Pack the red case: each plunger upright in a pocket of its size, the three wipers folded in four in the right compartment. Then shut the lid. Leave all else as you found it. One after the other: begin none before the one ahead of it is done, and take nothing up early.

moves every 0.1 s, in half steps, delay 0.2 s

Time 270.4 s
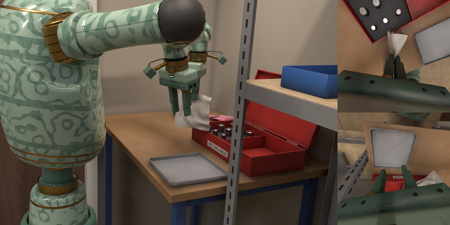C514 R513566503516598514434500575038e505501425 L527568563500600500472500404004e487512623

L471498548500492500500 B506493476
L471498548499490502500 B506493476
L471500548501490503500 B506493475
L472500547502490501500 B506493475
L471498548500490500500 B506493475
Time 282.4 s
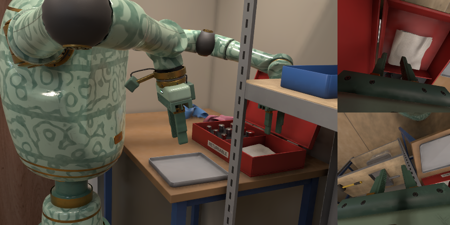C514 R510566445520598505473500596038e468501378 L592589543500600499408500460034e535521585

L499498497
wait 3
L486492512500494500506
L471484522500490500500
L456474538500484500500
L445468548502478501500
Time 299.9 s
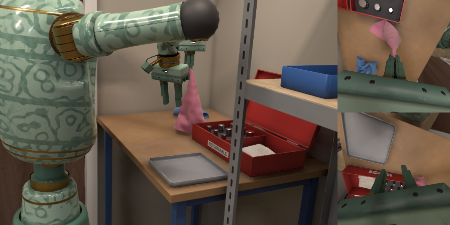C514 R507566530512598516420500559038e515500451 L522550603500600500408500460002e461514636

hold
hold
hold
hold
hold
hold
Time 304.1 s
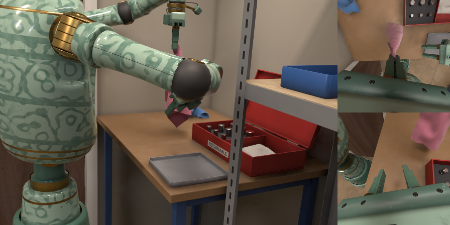C514 R508577551458566562576489564044e513533447 L507527593500600500516500401002e456497638

R510504517521524518500 L490492493500472500500
R509504515521524518500 L490492493500472500500e496488500
R509504515521526518500 L488492493500472500500
R509504515521526518500 L488490493500472500500
R511504515521524518500 L490492493500472500500
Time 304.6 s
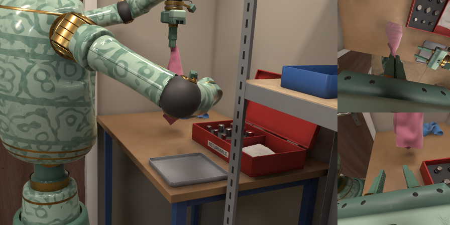C514 R511578555465545582590492543044e507542442 L505526591500600500542500409002e456496638

R510502513516518513500 L493494495500478500500
R505502509511514509500 L495496496502484501500
R502500505507508505500 L494498498
L496498498500496500500
hold
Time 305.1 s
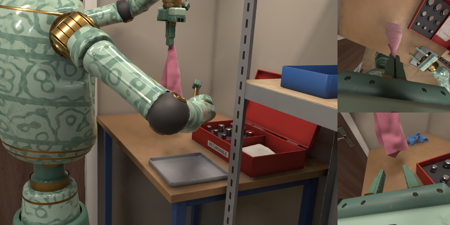C514 R514579559476528593597499525044e501551441 L503524590500600500560500420002e456495638

hold
hold
hold
hold
hold
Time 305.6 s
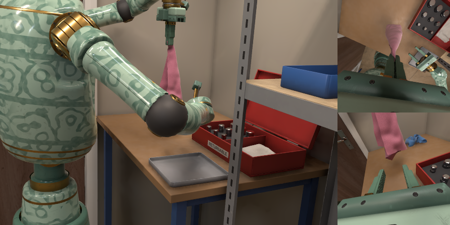C514 R514579559478526594597500523044e501552441 L502524590500600500562500422002e456495638

hold
hold
hold
hold
hold
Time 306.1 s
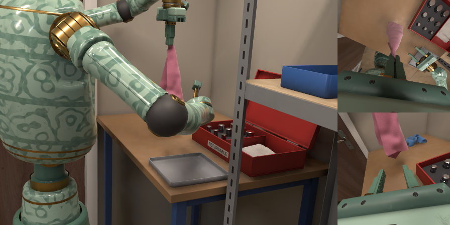C514 R514579559478526594597500523044e501552441 L502524590500600500562500422002e456495638

hold
hold
hold
hold
hold
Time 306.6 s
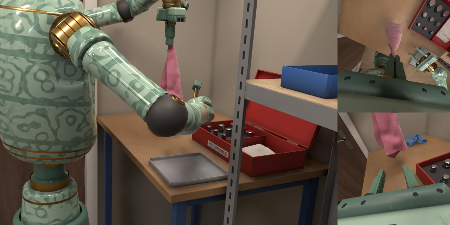C514 R514579559478526594597500523044e501552441 L502524590500600500562500422002e456495638

hold
hold
hold
R498498504502502501500 L500500500500494500500
R497498507 L500500500500488500500
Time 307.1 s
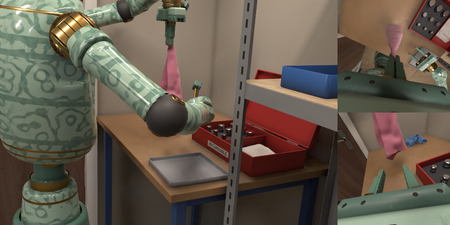C514 R514579559478526594597500523044e501552441 L502524590500600500562500422002e456495638

R497498512502504501500 L498498499500480500500
R497498516503504499500 L498498499500474500500e495492502
R495498517503504499500 L498500499500472500500
R495498517502504501500 L497498501500472500500
R495496517504504502500 L499498502500472500500
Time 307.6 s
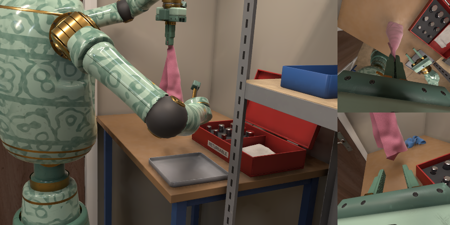C514 R514579562480524595598500521044e501553442 L502524590500600500572500431002e456495638

R495496517504506500500 L500498500500470500500
R495498517503506499500 L499500497500470500500
R495498517502504501500 L498500499501472498500e497496501
R497496518504504502500 L500500500501472498500
R497498518504506500500 L500498500500472500500
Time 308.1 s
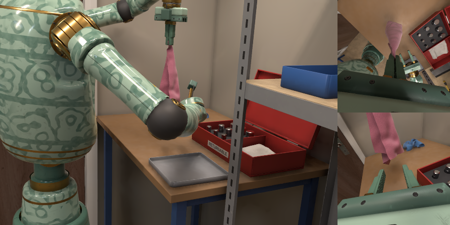C514 R512579566484522596599500516044e501555445 L502524590500600500589500453002e456496638

R495498517503506499500 L498498499500472500500
R495498517502504501500 L498500499500472500500
R497496518502504501500 L497500501500472500500
R496498516502504501500 L499500502500472500500e498494499
R496498514503504499500 L500498500500478500500
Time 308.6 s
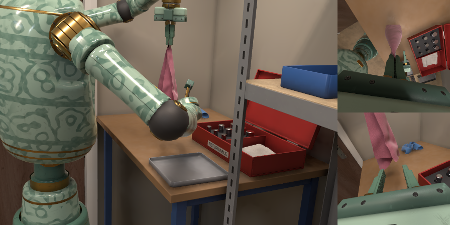C514 R512578571488519597599500512044e502556448 L502524590500600500598500478002e456496638

R498498510503504499500 L498498499500484500500
L498498499500492500500e497496501
Le498492499
hold
hold
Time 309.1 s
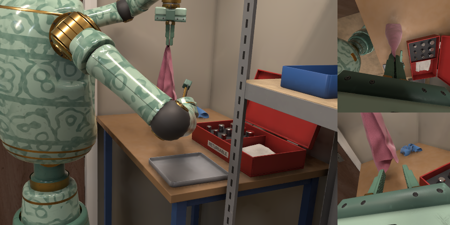C514 R511578575491517598600500509044e503557450 L502524590500600500600500496002e456495638

hold
hold
L498500499
hold
L497500501
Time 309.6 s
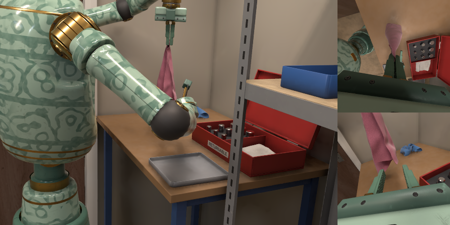C514 R511578575491517598600500509044e503557450 L502524590500600500600500496002e456494638

L497500501500498500500
hold
hold
hold
hold
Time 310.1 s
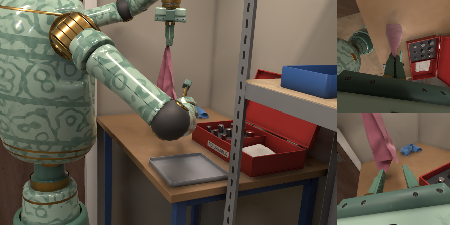C514 R511578575491517598600500509044e503557450 L502524590500600500600500497002e455495639

L500498500
hold
hold
hold
hold
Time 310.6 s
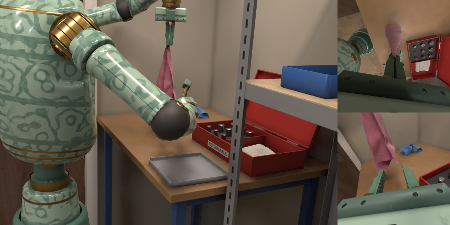C514 R511578575491517598600500509044e503557450 L502524590500600500600500497002e455495638

hold
hold
hold
hold
hold
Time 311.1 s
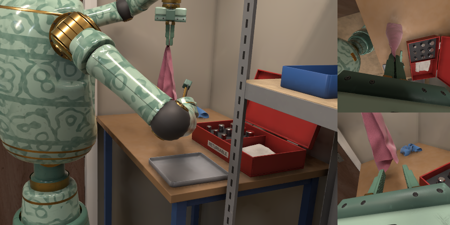C514 R511578575491517598600500509044e503557450 L502524590500600500600500497002e455495638

hold
hold
hold
hold
hold
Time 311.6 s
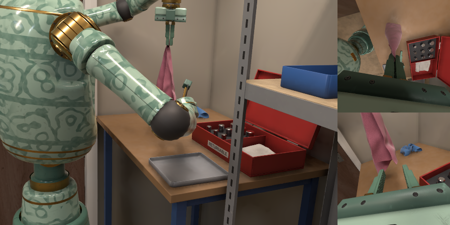C514 R511578575491517598600500509044e503557450 L502524590500600500600500497002e455495638

hold
hold
hold
hold
hold
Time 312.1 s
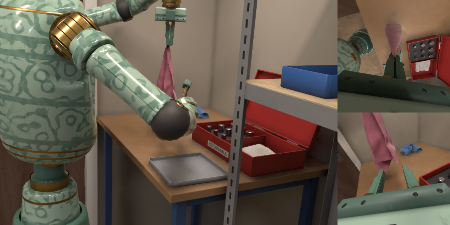C514 R511578575491517598600500509044e503557450 L502524590500600500600500497002e455495638

hold
hold
R500500506502500501484
R501500513
R501498522502500501500
R503498529503502499500
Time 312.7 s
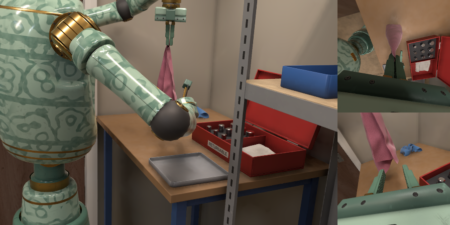C514 R511578575491517598600500509033e503557451 L502524590500600500600500497002e455495638

R505500530504502500500
R503500529504502502500
R501502529
R500502530
R498504530
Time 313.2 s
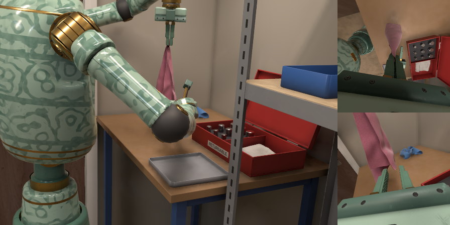C514 R512578583492514599600500508028e504561457 L502524590500600500600500497002e455495638

R496502529
R497502523
R497502516
R501500509
hold
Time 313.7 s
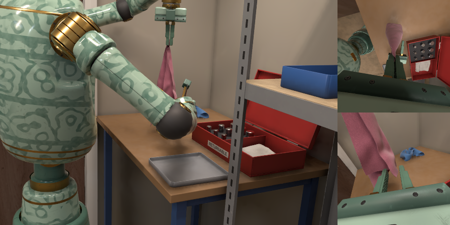C514 R512579590492514599600501508028e506561465 L502524590500600500600500497002e455495638

hold
hold
hold
R498500499
hold
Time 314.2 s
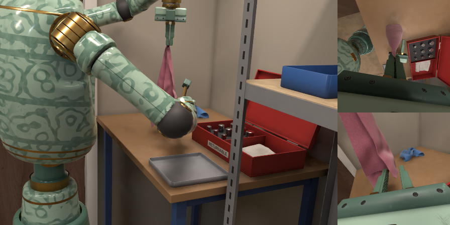C514 R512579592493514599600500507028e506561466 L502524590500600500600500497002e455495638

hold
hold
hold
hold
hold
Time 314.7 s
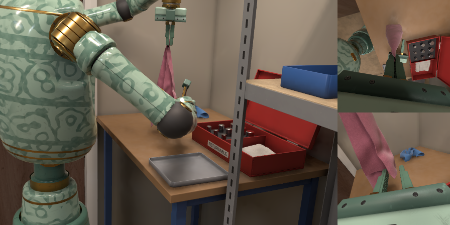C514 R512579592493514599600500507028e506561466 L502524590500600500600500497002e455495638

hold
hold
R498498499500500500490
R498498504
R500500506
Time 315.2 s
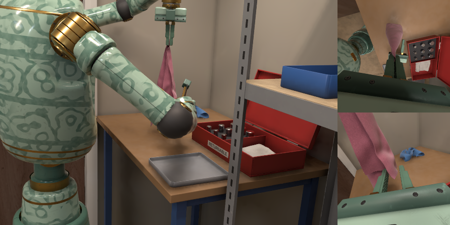C514 R512579592493514599600501507028e506561466 L502524590500600500600500497002e455495638

hold
hold
R498498499500500500491
R498498499500500500491
R500500500500500500495
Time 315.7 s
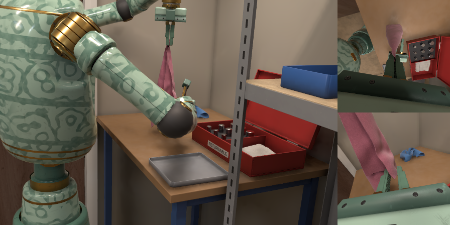C514 R512579592493514599600501507018e506561467 L502524590500600500600500497002e455495638

R500500500
hold
hold
hold
hold
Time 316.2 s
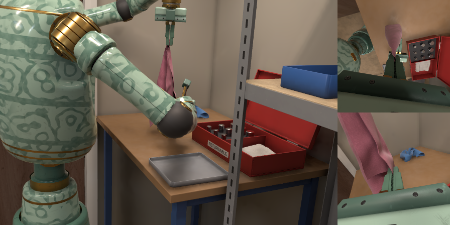C514 R512579592493514599600501507002e506561467 L502524590500600500600500497002e455495638

hold
hold
hold
R500498496496498498500 L498500499500506500500
R502496490492498499500 L500500500500514500500
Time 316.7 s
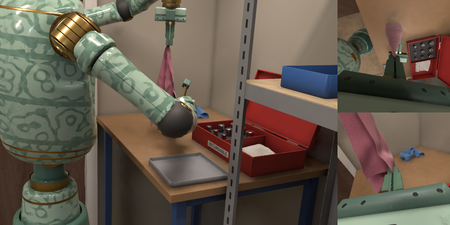C514 R512579592493514599600501507002e506561467 L502524590500600500600500497002e455495638

R504494484490498498500 L501502503500522500500
R507494479486496496500 L501504503500528500500
R508494475484496497500 L501504503500530500500
R508494475483496499500 L501502503500530500500
R508494475484496497500 L501502503500532500500
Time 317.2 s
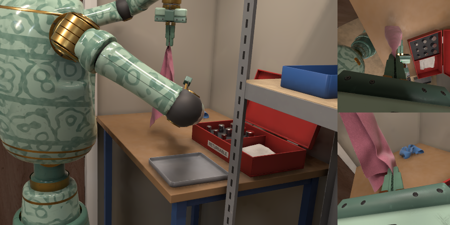C514 R513578589491521597600499509002e512551465 L502525590500600500598500481002e455494639

R508494475484496497500 L501504503500532500500
R508494475484496497500 L501504503500532500500
R508494475484496497500 L501502503500532500500
R508494475483494499500 L500502504498530499500
R508492477483494499500 L501504503498530499500
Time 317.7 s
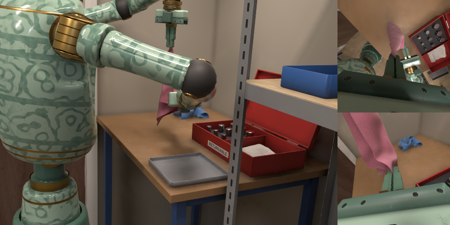C514 R515577583489535593599499513002e519533463 L503526591500600500588500453002e454493639

R508490477484496497500 L501506503500530500500
R508490477484496496500e506444502 L501504503500530500500
R508490477484496496500 L503506503500532500500
R509490480482496497500 L502506505500532500500
R509488480482496497500 L500506504501532498500
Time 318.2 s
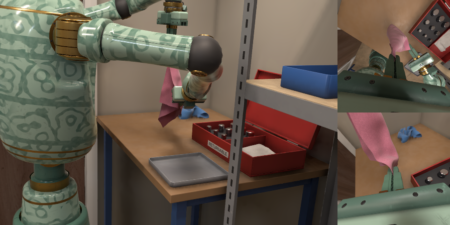C514 R518575576486549586599499517002e520519462 L504527592500600500572500430002e454492640

R509488480482496497500 L501506503501530498500
R508488482484496496500 L501506503500530500500
R509488480484496496500 L503506503500532500500
R509488480482496497500 L503506503500530500500
R509486480482496497500 L501508503500530500500
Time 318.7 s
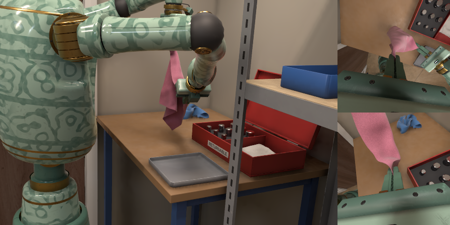C514 R520572571485562577598499520002e520507463 L504529593500600500548500412002e453492640

R509488480483496495500 L500508504500530500500
R509488480484496496500 L500506504500530500500
R509486480484496497500 L503506503500532500500
R509486480482496497500 L503506503500532500500
R507486479482494497500 L501506503500532500500
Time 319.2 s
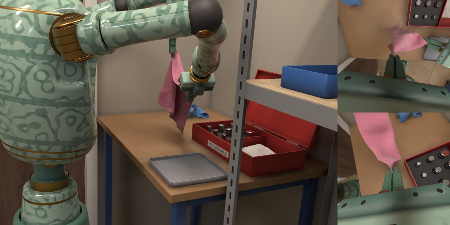C514 R523569565485574566597499524002e519498464 L505531594500600500521500402002e453492641

R507486479483494495500 L501506503498530499500
R508484482484496496500 L501508503500530500500
R507482483484496496500 L501508503500530500500
R504480484483496495500e490464518 L501506503500530500500
R505478487483496495500e490464519 L503506503500532500500
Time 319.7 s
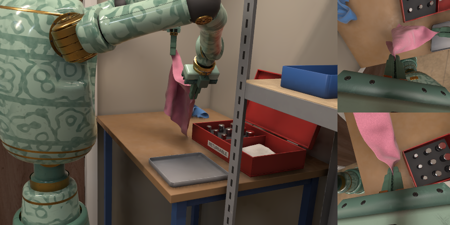C514 R525565560485584553596499528002e517491466 L506534595500600500491500400002e452492641

R505476489483496495500e491472516 L503506503500532500500
R505476487485498494500 L501506503500530500500
R505476487485496494500 L501506503500530500500
R503476488483496493500e492478514 L501506503500530500500
R502476490483496495500 L501506503498532499500e500510504
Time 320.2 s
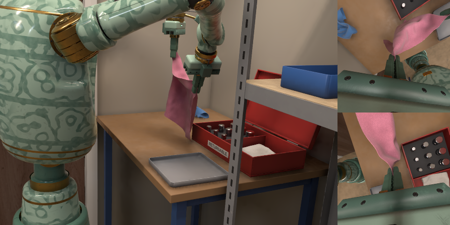C514 R527559556488591539595499531002e515483469 L507536596500600500463500407002e452491641

R505476489484496496500 L501508503498532499500
R505476489485496494500 L501508503500530500500
R505474489483496493500 L501506503500530500500
R504474486483496495500 L501504503500532500500
R503474488484498496500e491484516 L501506503500530500500
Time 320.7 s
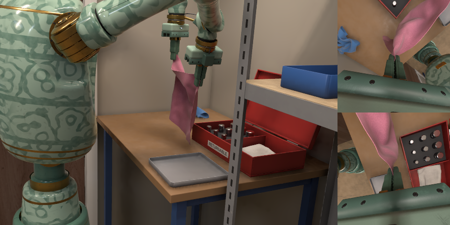C514 R528553553492596525594499535002e512476473 L508538597500600500438500422002e452493642

R505474489485496494500e493488512 L501506503500530500500
R505474487483496493500e493488517 L501506503500530500500
R505474489483496495500 L501506503500532500500
R505474489484496496500 L501506503500530500500
R504480491489498495500 L502506501500524500500
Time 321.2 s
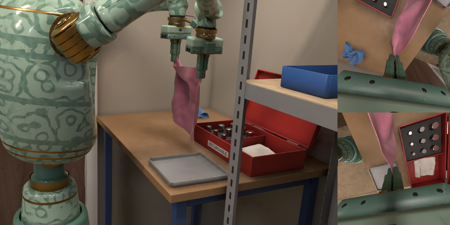C514 R529546550497599510593499538002e510472478 L508540598500600500418500443002e452493642

R501486492491498496500e496494509 L500504500500516500500
R500492496 L500502500500510500500
hold
hold
L498498499
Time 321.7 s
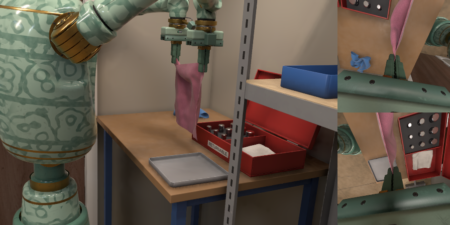C514 R530542548500600500592500540002e508469481 L509541598500600500408500460002e452493642

hold
hold
hold
hold
hold
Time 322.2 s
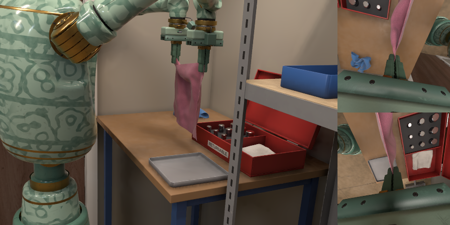C514 R530542548500600500592500540002e508469481 L509541598500600500408500461002e452493642

hold
hold
hold
hold
hold
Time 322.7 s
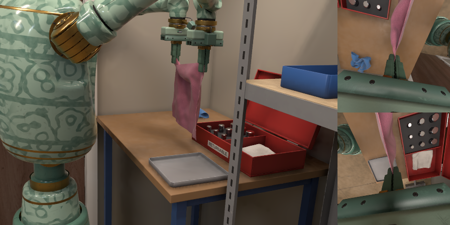C514 R530542548500600500592500540002e508469481 L509541598500600500408500461002e452493642

hold
R500500500 L500500500
R505504504502500501500 L505504504503500499500
R511510509506500502500 L511510509506500500500
R520518515509500504500 L520518515509500504500
R525524517511500505500 L523524516511500505500
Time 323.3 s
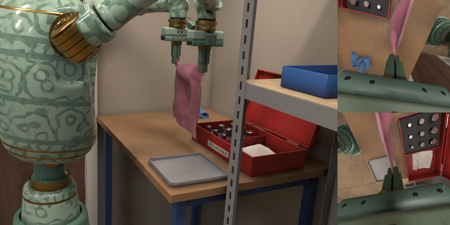C514 R531542548500600500592500540002e508469481 L509541598500600501408500461002e452493641

R520530515507502503500 L518528514510500502500
R511532511506502500500 L511532511
R500534504 L502536505
R496538500 L495540502
R489538495 L488538497
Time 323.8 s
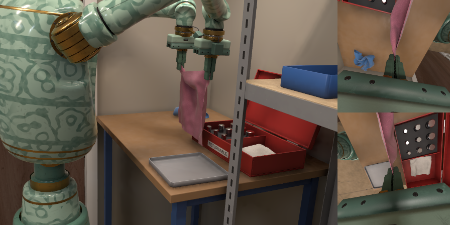C514 R536549552496600507592500539002e512476482 L514548602497600508408500461002e456494638

R482536492 L481536494
R474532489 L474532489
R472530488 L471530488
R471530488 L472530488
R471530488 L472530488
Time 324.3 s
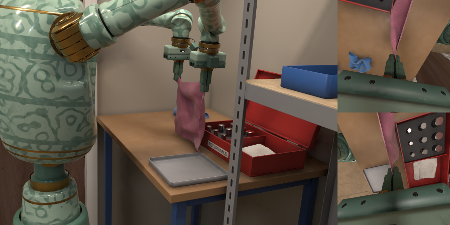C514 R532559551497600508592500539002e514480481 L511559601497600508408501461002e455500641

R471530486 L471532488
R471530488e509522489 L471530488
R472528488500498500500e510524487 L472530488
R472530488e508518492 L472530488
R472530488e504510495 L472530490
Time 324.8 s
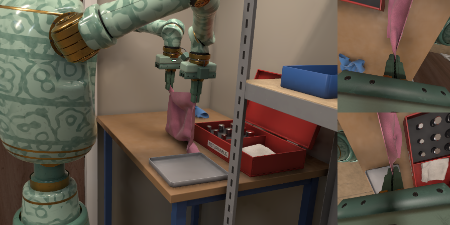C514 R525568548497600508592500539002e516483478 L503567598498600508408501461002e454505644

R471532488 L470530489
R471530486 L471530488
R473530486 L471530488
R472530488e508520492 L472530488
R471530488e509528493 L472530488
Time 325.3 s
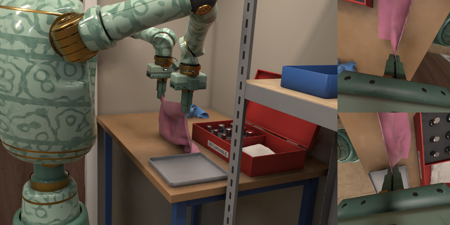C514 R517576544497600508592500540002e517486477 L496576595497600508408501460002e453511646

R471526488e508524492 L471528488
R469524487 L467526486
R465520485 L465520485
R463514484 L463514484
R461512484 L461514484
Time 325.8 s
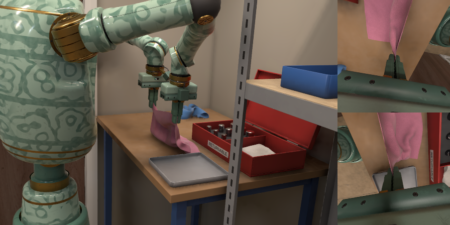C514 R510584541497600508592500539002e519492475 L488584591497600508408501461002e452516647

R462512482 L463512484
R469510485 L471510488
R478508491e503514497 L477508492
R489504495 L486504496e497512501
hold
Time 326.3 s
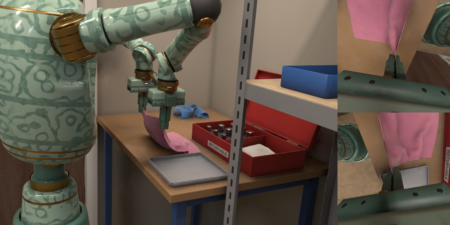C514 R500588537497600508592500540002e519493475 L479588587497600508408501460002e451519647

L498500499
hold
R498498499
hold
R494498498 L494498498
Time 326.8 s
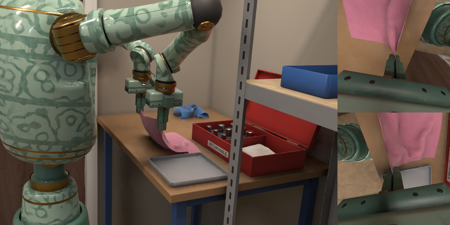C514 R499589537497600508592500540002e520495474 L477588587497600508408501460002e451520647

R487496495 L489498495
R480494491 L480496491
R474494489 L474494489499500502500
R474494489 L474494489
R474494489 L474494489
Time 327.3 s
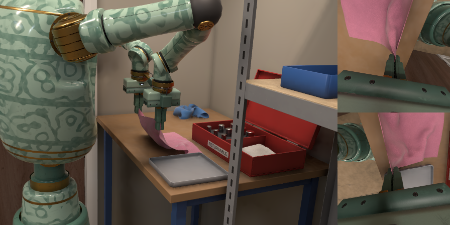C514 R497588535497600508592500540002e520495474 L475588586497600508408501460002e451520647

R478496491 L478494491
R483496493 L485496494
L493498497
hold
hold
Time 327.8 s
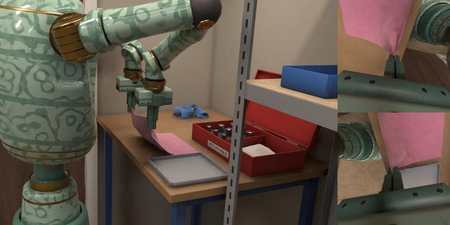C514 R491587533497600508592500539002e519494473 L469587583497600508408500460002e451521647

hold
R506500500 L506500502
R514500504 L513500505
R523500508 L521498507
R528500510 L528498510
